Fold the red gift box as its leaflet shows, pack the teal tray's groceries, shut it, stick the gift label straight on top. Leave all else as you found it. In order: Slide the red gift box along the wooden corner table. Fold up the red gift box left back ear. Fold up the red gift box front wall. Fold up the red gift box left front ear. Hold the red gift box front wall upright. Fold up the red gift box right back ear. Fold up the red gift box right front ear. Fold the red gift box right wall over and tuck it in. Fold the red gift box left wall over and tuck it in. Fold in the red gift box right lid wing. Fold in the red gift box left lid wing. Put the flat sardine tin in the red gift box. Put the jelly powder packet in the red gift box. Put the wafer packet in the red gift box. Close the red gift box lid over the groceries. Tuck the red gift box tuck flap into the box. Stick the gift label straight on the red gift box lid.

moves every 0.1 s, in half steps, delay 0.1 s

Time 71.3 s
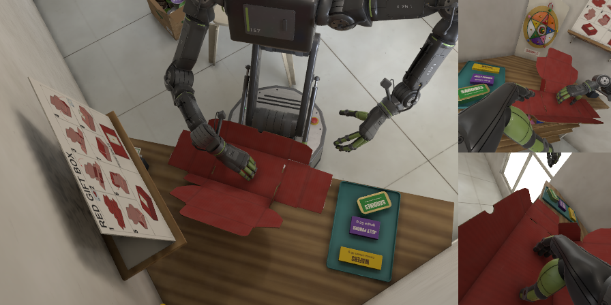C565 R473866399500600500593500463077t514500625i521593625m505591625r487595621l472596607e420834471 L556829413416551518521500598096t515512623i521398625m504394625r487393622l472396602e627746462

hold
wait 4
L498502496496500498500
L497508490495498493500e509518507
L498516482491498491500e515528510
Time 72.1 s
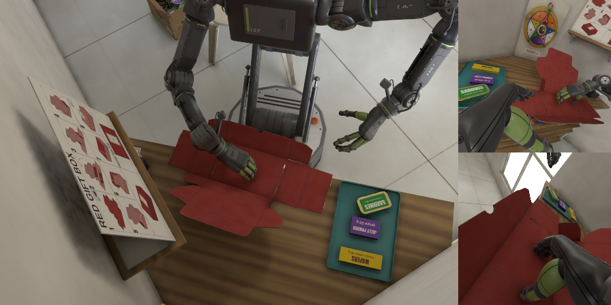C565 R473866399500600500593500463077t514500625i521593625m505591625r487595621l472596607e420834471 L556830412416552517521501598096t515512623i521398625m504394625r487393622l472396602e628748463

L499522474487498487500e515538506
L498526466486498482500e517546506
L496530459482498480500e518556504
L497534451480496478500i500496499e518566504
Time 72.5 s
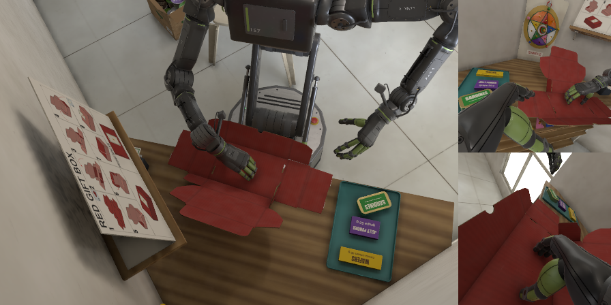C565 R473866399500600500593500463077t514500625i521593625m504591625r487595621l472596607e420834471 L556836405422562510520508598096t515512623i521398625m504394625r487393622l472396602e632758464

L496536443481494474500e516578504
L495536437481494472500e512584499
L493534433481494470500
L491532431483494468500
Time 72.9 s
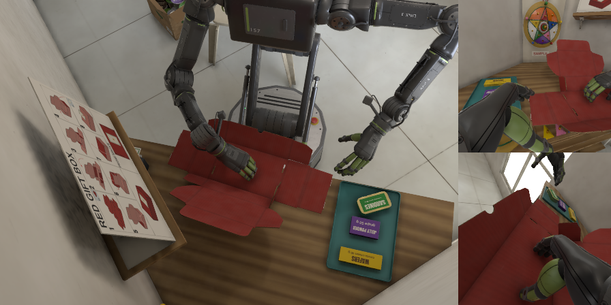C565 R473866399500600500593500463077t514500625i521593625m505591625r487595621l472596607e420834471 L556845392436576498519519596096t515512623i521394624m504394625r487393622l472396602e634776464

L487526428485494466500
L483522430487494467500
L481518436491496467500
L476514443495496467500e458588461
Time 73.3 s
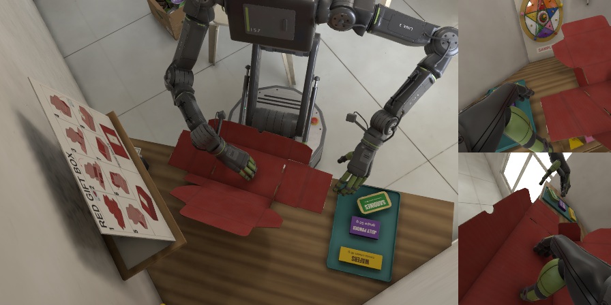C565 R473866399500600500593500463077t514500625i521593625m505591625r487595621l472596607e420834471 L554851377456589488521523595096t515512623i521394624m504394625r487393622l472396602e629798459

L471508451499498468500e448586458
L468504460505500470500e440580457
L463498468507504473500e432568455
L458494477509506475500e430558454
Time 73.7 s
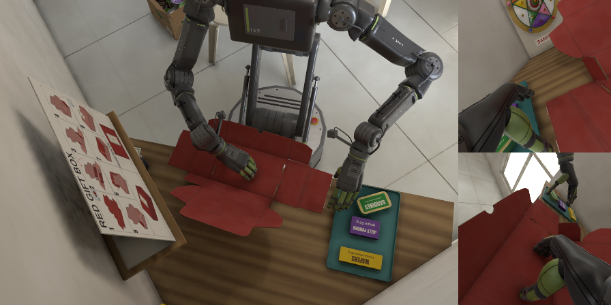C565 R473866399500600500593500463077t514500625i521593625m505591625r487595621l472596607e420834471 L548853367477597489526517595096t515512623i521394624m504394625r487393622l472396602e616815449

R495518506 L457490487512508477500e428548454
L458486496514510479500e430540456
L458484502512512481500e434530461
L461484506512512483500e437522467
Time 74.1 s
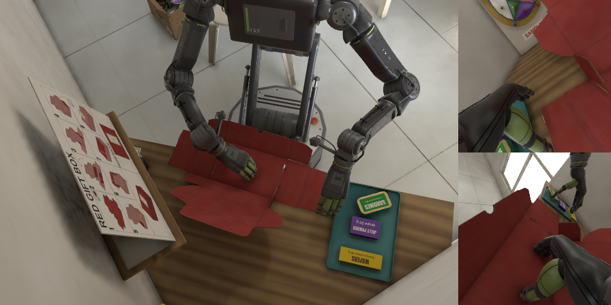C565 R473866399500600500593500463077t514500625i521593625m505591625r487595621l472596607e420834471 L539851364493600499535503594096t515512623i521394624m504394625r487393622l472396602e601824440

L465482508511512487500e445514472
L469482509511510491500e452510477
L475486511509508493500e462508482
L481490508505506494500e473504487
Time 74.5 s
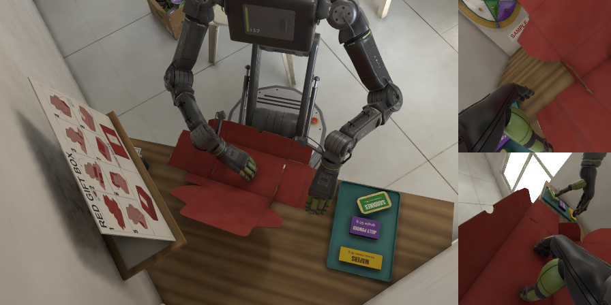C565 R473866399500600500593500463077t514500625i521593625m505592625r487595621l472596607e420834471 L533848366502600507542492590096t515512623i521394624m504394625r487393622l472396602e591826435

L489494505502504496500e485502492
L496496502502502498500
hold
L498498502
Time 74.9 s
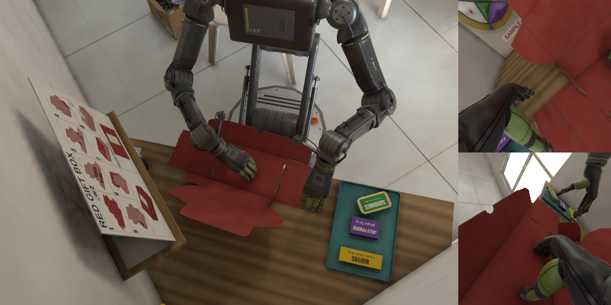C565 R473866399500600500593500463077t514500625i521593625m505592625r487595621l472596607e420834471 L531847367505599510544489589096t515512623i521394624m504394625r487393622l472396602e589827434

hold
hold
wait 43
R495510506 L496538502
R495500506t501499499i500501500 L494574501
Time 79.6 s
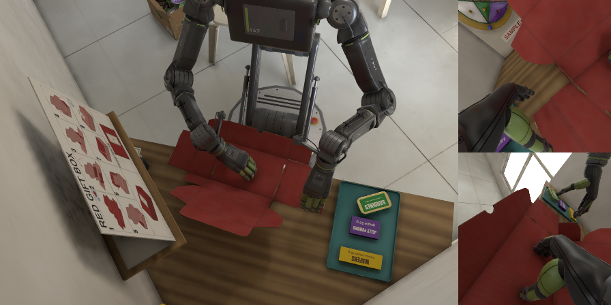C565 R473866399500600500593500463077t514501625i521593625m505592625r487595621l472596607e420834471 L531850367504599510544489589096t515512623i521394624m504394625r487393622l472396602e589828435

R498492504t501497499i500503500m499505500r500502500l500502499 L496572502
R500486504t500495499i500505500m500505500r500503500l500503499 L498548502498500500500
R500486504t500496500m500504500 L499534506
L501526508
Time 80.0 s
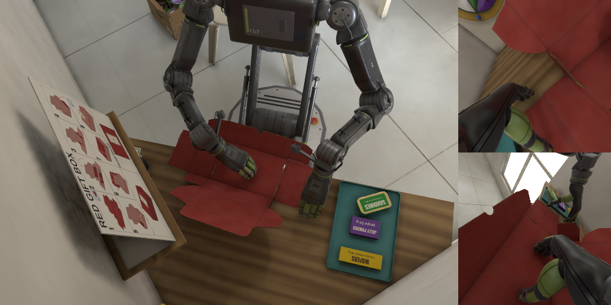C565 R473864399500600501593500463086t515496624i521598625m504598625r487598621l472599605e420834471 L530863367505599509545489589096t515512623i521394624m504394625r487393622l472396602e589832439

L503512512498498500500
L506504521500494498500
L507504525502492498500
L507502527502492498500m501503501
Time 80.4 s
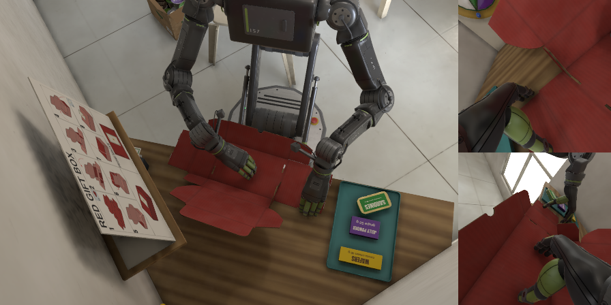C565 R472864399500600500593500463088t515495624i521599625m504598625r487598621l472599605e420834471 L531864370504600508541491591096t515512623i521394624m504391624r487393622l472396602e590833442

L507502529502492500500m501503502
Rt500504500i500496500m500496500r500497500l500497501 L507502527502494500500m501504502
R492498499500498500500t500512501i500494501m500497500 L509502527502494498500m500505502
R484500496500496500500t500503500i500497500m500497500l500498501 L507500525504492498500
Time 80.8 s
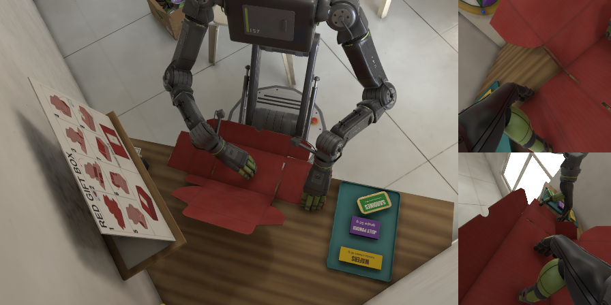C565 R472864399500600501593500463080t515500625i521595625m504596625r487596621l472596606e420834471 L532864375503600508537492593096t515512623i521394624m505391625r487393622l472396602e593834445

R486500497t500513501i500493501m500496500 L503488510m500506501
Rt500496500i500501500m500499500l500499501 L498472496
Ri500501500l500499500 L500456498500500502500m500501500
Rt500493499 L503452512495498508500m500498499
